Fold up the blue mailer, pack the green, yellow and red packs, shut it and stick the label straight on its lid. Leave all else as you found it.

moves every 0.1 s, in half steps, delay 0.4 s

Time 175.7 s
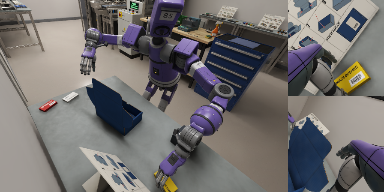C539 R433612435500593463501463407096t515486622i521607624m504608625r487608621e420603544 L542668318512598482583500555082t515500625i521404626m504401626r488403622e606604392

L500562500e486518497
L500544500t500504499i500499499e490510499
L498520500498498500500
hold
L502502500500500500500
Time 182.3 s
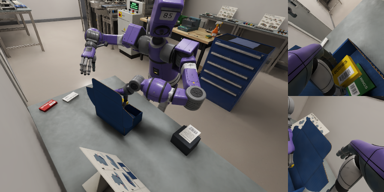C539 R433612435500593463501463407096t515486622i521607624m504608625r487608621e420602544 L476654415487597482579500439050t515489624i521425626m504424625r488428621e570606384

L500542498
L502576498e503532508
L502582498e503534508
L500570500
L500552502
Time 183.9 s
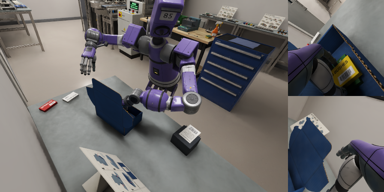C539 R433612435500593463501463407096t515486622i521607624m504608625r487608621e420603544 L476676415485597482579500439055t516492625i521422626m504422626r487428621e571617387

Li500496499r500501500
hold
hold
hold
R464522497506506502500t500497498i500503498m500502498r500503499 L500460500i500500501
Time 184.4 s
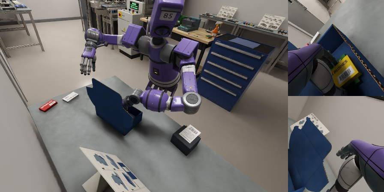C539 R433612435500593463501463407096t515486622i521607624m504608625r487608621e420603544 L476676415486597482579500439064t515493625i521414625m504415625r487413622e571617387

R427544494512514505500t500491495i500512494m500508495r500508495 L500422500
R415554493514516505500t499490495i500510494m500509494r500508495 L498408500i500502501
R413554493514516505500t499493496i500508495m500507496r500507495 L498412500i500502500e497452488
R413554495514516505500t499497498i500505496 L500446500i500502500
R413554495515516507500t501499499i500505496 L502482500
R413554493517516507500i500505496
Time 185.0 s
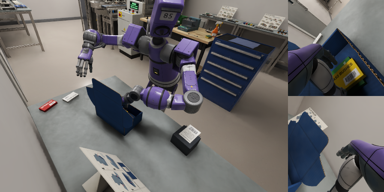C539 R426616434497594467497467406096t515483621i521608623m504610623r487611620e420604543 L476668415486597481580500439064t515492625i521412626m504415625r488414622e571613386

R415552493517516507500i500504496
R413552493515516507500
R415552493515516507500
R413552493515516507500
R411554491515516507500
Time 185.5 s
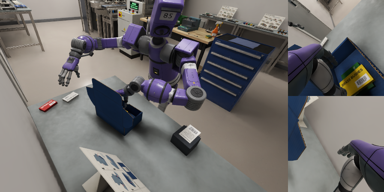C539 R402631433489598481484480403096t515476617i521614621m504617619r487618615e419611536 L476655415486597482580500439063t515492625i521414626m504415625r488414622e571607384

R413554493515516507500
R413554493515516507500
R415554493510512505500
R419560494508510505500
R442570497
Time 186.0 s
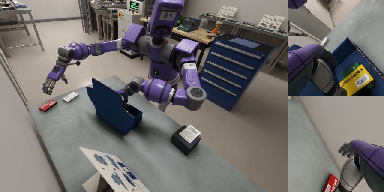C539 R378646431483598497471492405096t515476617i521617617m504617619r487618615e419616523 L476656415486597482580500439063t515492625i521414626m504415625r488414622e571607384

R468572497
R488548499
hold
R498500500
hold
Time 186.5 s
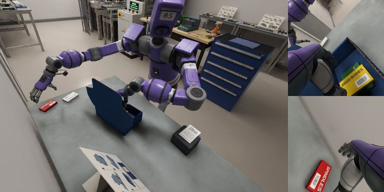C539 R357662430480598509461501408096t515476617i521617617m504617619r487618615e420619506 L476656415486597482580500439063t515492625i521414626m504415625r488414622e571607384

hold
R498532496
R496564496
R498564496
R498540498
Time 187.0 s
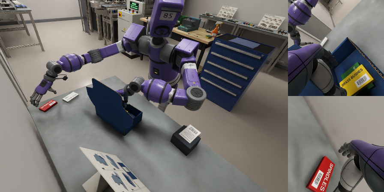C539 R355668430479597509461500408096t515476617i521617617m504617619r487618615e421621505 L476656415486597482579500439063t515492625i521414626m504415625r488414622e571607384

R500522500
hold
hold
Rt500502501i500498502m500497502r500497502
Rt500505503i500496503m500495503r500495503
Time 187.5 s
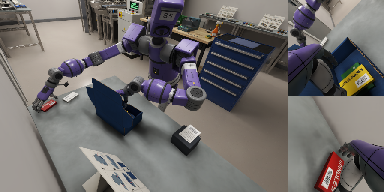C539 R355680429479597509461500408096t515476617i521617617m504617619r487618615e423624501 L476656415486597482580500439063t515492625i521414626m504415625r488414622e571607384

Ri500495503m500495503r500495503
Ri500494504m500495503r500496503
Rt500502501i500495503m500495503r500496503
Ri500494504m500495503r500496503
Rt500502501i500493503m500495502r500494503
Rt500504503i500494503m500495501r500494502
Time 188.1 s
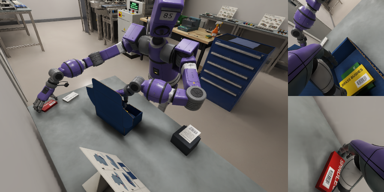C539 R355681429479597509461500408096t515480619i521613620m504612622r487613618e423625500 L476656415486597482579500439063t515492625i521414626m504415625r488414622e571607384

Rt500504503i500498501m500495501r500494501
Rt500505502m500495500r500495500
Rt500507502i500502499m500495500r500496500
Rt500502501m500496500r500496500
Rt500508503i500498501m500499500
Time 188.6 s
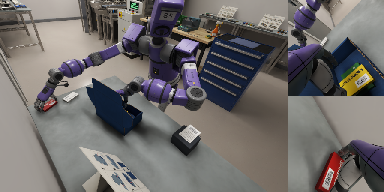C539 R355681429479597509461500408096t515484621i521604625m504605625r487606622e423625501 L476656415486597482579500439063t515492625i521414626m504415625r488414622e571607384

Rt500516504i500494502m500497500
Rt500525505i500489503m500494500
Rt500525505i500489503m500492501r500497500
R500496500t501526505i500487503m500489500
R500470500r501496501
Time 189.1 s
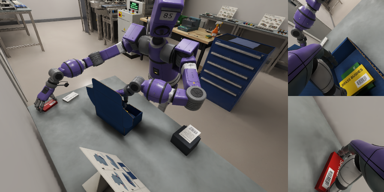C539 R355681429479597509461500408096t515487623i521605624m504602625r487600622e423625500 L476656415486597482579500439063t515492625i521414626m504415625r488414622e571607384

R500438500i499486503m500487500r501496501
R500418500i499487503r501496500e484468519
R500424500t500512499i500494501r500499500
R498454502t500508498i500495500m500498500r500499500
Rt500483497i501507497m500495500r500497499
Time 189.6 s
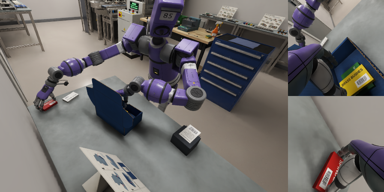C539 R355676429479597509461500408081t515502626i521597627m504597625r487597622e423624501 L476656415486597482580500439063t515492625i521414626m504415625r488414622e571607384

Rt500484498i501508497m500495500r500497499
Rt500492498i501505498m500495500r500497499
Rt500500499i500497499m500495500r500495500
Rt500504500i500495500m500495500r500495500
R500500500t500505500i500494500m500495500r500494500
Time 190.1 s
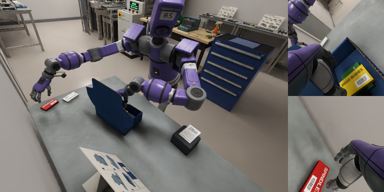C539 R355663429479597509461500408064t515510626i521591627m504587625r488592622e420618504 L476656415486597482580500439063t515492625i521414626m504415625r488414622e571606384

Ri500494500m500495500r500495500
Rt500504500i500494500m500495500r500495500
Rt499504500i500494500m500495500r500495500
Rt499504500i500494500m500495500r500495500
Rt500504500i500495500m500495500r500495500
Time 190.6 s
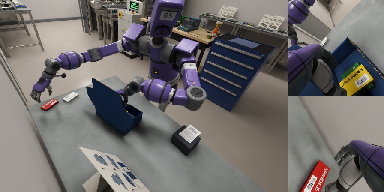C539 R355663429479597509461500408060t516510624i521588625m504580625r488585621e420619504 L476656415486597482579500439063t515492625i521414626m504415625r488414622e571606384

Rt500504500i500495500m500495500r500495500
Rt500504500i500495500m500495500r500495500
Rt500504500i500495500m500495500r499495500
Rt500504500i500495500m500495500r499495500
Rt500505500i500495500m500495500r500495500
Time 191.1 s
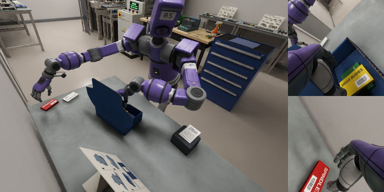C539 R355663429479597509461500408045t515515624i521579625m504572625r488578621e420619504 L476656415486597482579500439063t515492625i521414626m504415625r488414622e571606384

Rt500505500i500495500m500495500r500495500
Rt500505500i500496500m500495500r500495500
Rt500505500i500496500m500495500r500495500
Rt500505500i500496500m500495500r500495500
Rt500505500i500496500m500495500r500495500
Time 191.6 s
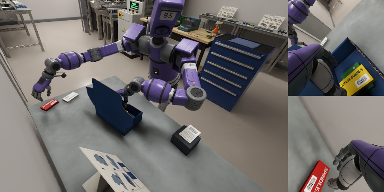C539 R355663429479597509461500408031t515522624i521572625m504564625r487570621e420619504 L476656415486597482579500439063t515492625i521414626m504415625r488414622e571606384

Rt500505500i500496500m500495500r500495500
Rt500505500i500495500m500495500r500495500
Rt500505500i500495500m500495500r500495500
Rt500505500i500495500r500495500
Rt500505500i500495500r500495500
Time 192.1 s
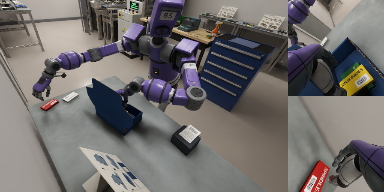C539 R355663429479597509461500408017t515529625i521565625m504556625r487562621e420619504 L476656415486597482579500439063t515492625i521414626m504415625r488414622e571606384

Rt500505500i500495500r500495500
R500500500500502500500t500499500i500501500m500509500r500505500
R500498502498514500500t500492500i500508500m500515500r501508499
R500496502496528498500t500486500i500514500m500519501r501514500
R502494504494536498500t500483500i500517500m500518500r500515500
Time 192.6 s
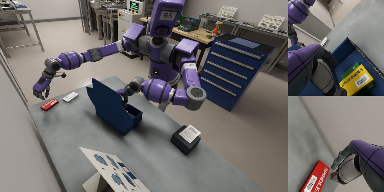C539 R355663429479597509461500408003t515536625i521558625m504551625r487554622e420619504 L476656415486597482579500439063t515492625i521414626m504415625r488414622e571606384

R502492502494536498500t500482500i500518500m500517500r500517501
R500492504494536498500t500481500i500518500m500516500r500519500
R502494502496534496500t500481500i500517500m500517500r500516501
R502498504496534496500r500515500
R502498504496534498500
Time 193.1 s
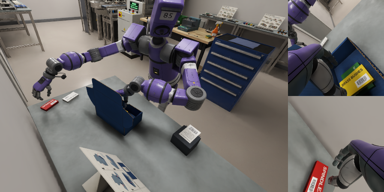C539 R355662430482598509443497418035t515522625i521572625m504573626r488570621e420619506 L476656415486597482579500439063t515492625i521414626m504415625r488414622e571606384

R502502504496534498500
R502504502494534498500
R500506502494534498500
R498506502496536498500
R498506500496536498500
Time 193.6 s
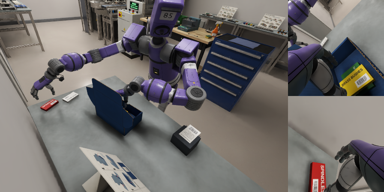C539 R356661431488599510419496441076t515501625i521592626m504592626r488592622e421621504 L476656415486597482579500439063t515492625i521414626m504415625r488414622e571606384

R500508500496534498500
R500508500496534498500
R500506500496534498500
R500506500494536498500
R500508500494536498500
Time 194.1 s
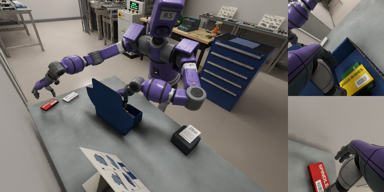C539 R356663431493599508404495471077t515500625i521592626m504592626r488593622e423622499 L476656415486597482580500439063t515492625i521414626m504415625r488414622e571606384

R500508500496534498500
R500506500496534498500
R500506502496534498500
R500508502496534498500
R500512500496532498500
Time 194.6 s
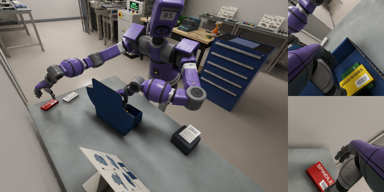C539 R356665431497600504400497504077t515500625i521592626m504592626r488593622e425623492 L476656415486597482580500439063t515492625i521414626m504415625r488414622e571606384

R500516500496528498500
R500510500498516500500
hold
hold
R502534500
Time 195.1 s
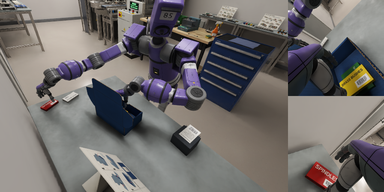C539 R356668431500600501406500535077t515500625i521592626m504592626r488593622e428620482 L476656415486597482580500439063t515492625i521414626m504415625r488414622e571606384

R506564500
R506564500
R502542500
R500522500
hold
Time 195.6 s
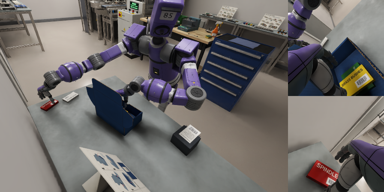C539 R357673431500600500408500539077t515500625i521592626m504592626r488593622e429619479 L476656415486597482579500439063t515492625i521414626m504415625r488414622e571606384

R500502500m500501500
Rt500501500i500498500m500497500r500498500
Rt500503500i500496500m500495500r500496500
Ri500496500r500496500
Rt500503500i500496500m500495500r500496500
Rt500503500i500495500m500495500r500495500
Rt500503500m500495500
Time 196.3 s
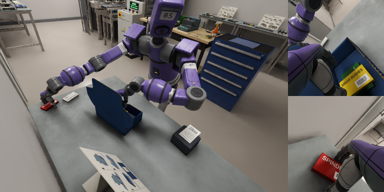C539 R357681431499600500408499539076t515501625i521592626m504592625r488593622e432621476 L476656415486597482579500439063t515492625i521414626m504415625r488414622e571606384

Rt500503500i500495500m500495500r500495500
Rt500503500i500495500m500495500r500495500
Rt500504500i500495500m500495500r500495500
Ri500495500m500495500r500495500
Rt500504500i500495500m500495500r500495500
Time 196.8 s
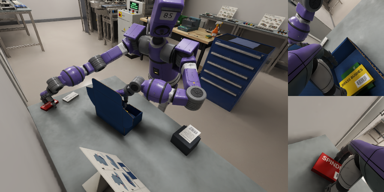C539 R357681431500600500408500539066t515504625i521585625m504585625r488586622e432621476 L476656415486597482580500439063t515492625i521414626m504415625r488414622e571606384

Rt500504500i500495500m500495500r500495500
Rt500504500i500495500m500495500r500495500
Rt500505500i500494500m500495500r500495500
Rt500505500i500494500m500495500r500495500
Rt500501500i500494500m500498500r500495500
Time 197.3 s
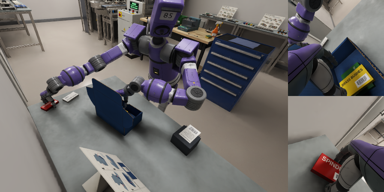C539 R357681431500600500408500539055t515508625i521578626m504578625r488578622e432621476 L476656415486597482579500439063t515492625i521414626m504415625r488414622e571606384

Rt500505499i500497499r500499500
Rt500514499i500494499m500497499r500498499
Rt501523497i500490497m500495498r500497499
Rt501524497i499488497m500494498
R500496500t501525496i499486497m500492498
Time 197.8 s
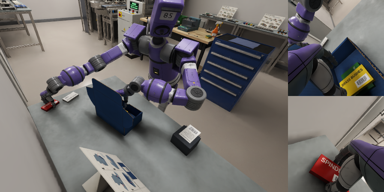C539 R357681431499600500408499539048t516510625i521572626m504572626r488571622e432621476 L476656415486597482579500439063t515492625i521414626m504415625r488414622e571606384

R500468500
R500436500t500524496e480488524
R500420500e478480522
R500422500
R500450500
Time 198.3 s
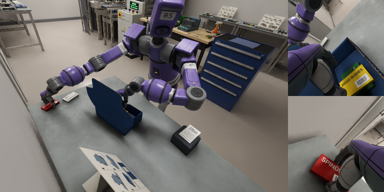C539 R357681431500600500408500539045t516512625i521572625m504572625r488571622e432621477 L476656415486597482579500439063t515492625i521414626m504415625r488414622e571606384

hold
hold
hold
R520498504500484500500 L530488474504486502500
R545496512500468500500 L562476447510470505500
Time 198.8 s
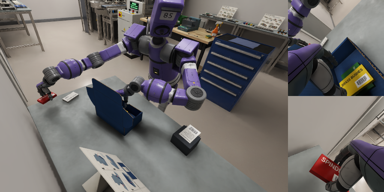C539 R357663431499600500408499539045t516512624i520572625m504571625r488571622e427618481 L476656415486597482579500439063t515492625i521414626m504415625r488414622e571606384

R558494519500462500500 L577470438512464505500
R558494519500462498500 L575470438512464505500
R554496518500462498500t499524496 L569472438512464505500
R554496518500462498500 L571472436512464505500
R554496518500462498500 L571472438512466503500e585470531
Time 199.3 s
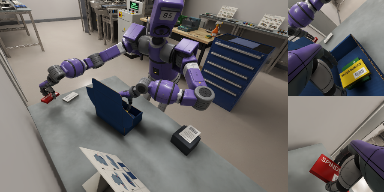C539 R363663433499600500403499525045t516512624i520572625m504571625r488571622e426623490 L485652407486598484587504452063t515492625i521414626m504415625r488414622e580606384

R554496518502462498500 L571472438512466503500
R556496518502460498500 L573472436512464505500
R555496516500460498500 L573472438512464505500
R556496518500460498500e497484562 L573472436512464505500
R554496518500462498500e497478560 L569474440510466503500
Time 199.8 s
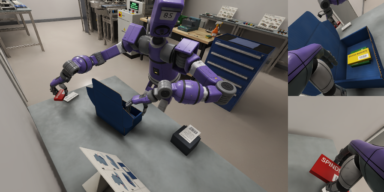C539 R378662438499600500401499489045t515512624i520571625m504571625r488571622e424629510 L505644391486599491598513484063t515492625i521414626m504415625r488414622e607600391

R551494516500462498500 L541484465506480502500
R553494516500462498500 L513494487
R554496518500462498500 L500500498
R554496518500462500500
R554494518500462500500
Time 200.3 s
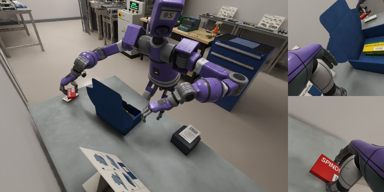C539 R392660443500600500411500455045t515512624i520571625m504571625r488571622e424626527 L524637376483598497597517517063t515492625i521414626m504415625r488414622e625594403

R553496516500462498500
R553496516500462498500
R553494516500462498500
R554494518500462498500
R552496518500462498500
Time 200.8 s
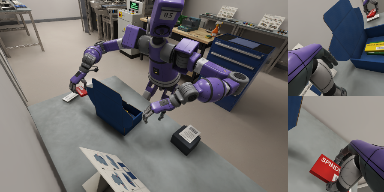C539 R407659447499600500433499426045t515512624i520571625m504571625r488571622e424619540 L524637375483598497597517518063t515492625i521414626m504415625r488414622e626593404

R553496516500462500500t498524496i500487497
R553494516500462500500
R555494514502462498500
R555494510502462498500
R554494504500460498500
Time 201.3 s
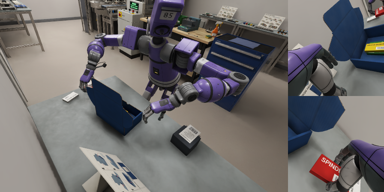C539 R421658452500600500463500407045t515512624i520571625m504571625r488571622e424607550 L524637375483598497597517518063t515492625i521414626m504415625r488414622e626593404

R554494498500462500500
R553494488500462500500
R551492480500462498500
R548492472500462498500t501524496
R543492464500462500500
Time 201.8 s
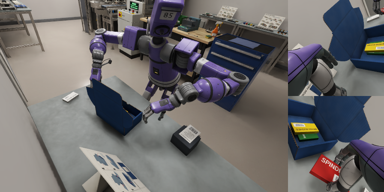C539 R436656455500600500499500400045t514512624i521571625m504572625r488572622e424600552 L524637375483598497597517518063t515492625i521414626m504415625r488414622e626593404

R539492461500464500500
R537492459500464500500
R537492457500462500500
R534492455500462500500
R534494455500462500500
